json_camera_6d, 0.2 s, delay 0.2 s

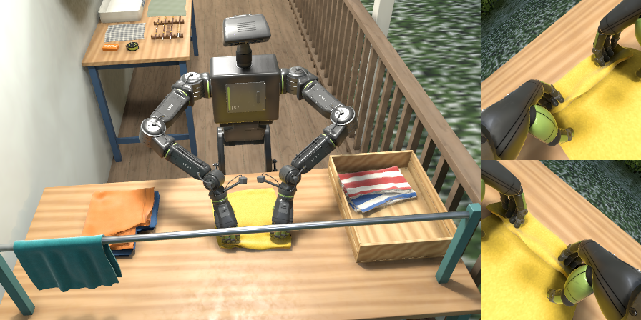R -25 266 1649, 15 63 76, 26 72 -64, 58, tips 15 11 124, 21 83 125, 4 83 125, -13 84 122, -28 86 109. L 128 256 1655, -12 63 76, 13 -75 64, 52, tips 15 -13 124, 21 -80 126, 4 -80 125, -13 -80 122, -28 -83 109. Base. Camera 2119, -3 -75 -66
{"right": {"position": [-0.025, 0.266, 1.649], "rotation": [0.955, -0.291, 0.052, 0.255, 0.723, -0.642], "gripper": 0.058, "thumb": [0.015, 0.011, 0.124], "index": [0.021, 0.083, 0.125], "middle": [0.004, 0.083, 0.125], "ring": [-0.013, 0.084, 0.122], "little": [-0.028, 0.086, 0.109]}, "left": {"position": [0.128, 0.256, 1.655], "rotation": [-0.984, -0.179, -0.005, 0.134, -0.752, 0.645], "gripper": 0.052, "thumb": [0.015, -0.013, 0.124], "index": [0.021, -0.080, 0.126], "middle": [0.004, -0.080, 0.125], "ring": [-0.013, -0.080, 0.122], "little": [-0.028, -0.083, 0.109]}, "base": [0.000, 0.000, 0.000]}

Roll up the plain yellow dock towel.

{"right": {"position": [-0.024, 0.267, 1.647], "rotation": [0.954, -0.293, 0.060, 0.254, 0.691, -0.677], "gripper": 0.032, "thumb": [0.015, 0.023, 0.124], "index": [0.021, 0.070, 0.126], "middle": [0.004, 0.072, 0.125], "ring": [-0.012, 0.071, 0.122], "little": [-0.028, 0.073, 0.110]}, "left": {"position": [0.128, 0.256, 1.651], "rotation": [-0.985, -0.174, 0.009, 0.134, -0.722, 0.678], "gripper": 0.039, "thumb": [0.015, -0.021, 0.124], "index": [0.021, -0.072, 0.125], "middle": [0.004, -0.072, 0.125], "ring": [-0.013, -0.072, 0.122], "little": [-0.028, -0.075, 0.109]}, "base": [0.000, 0.000, 0.001]}
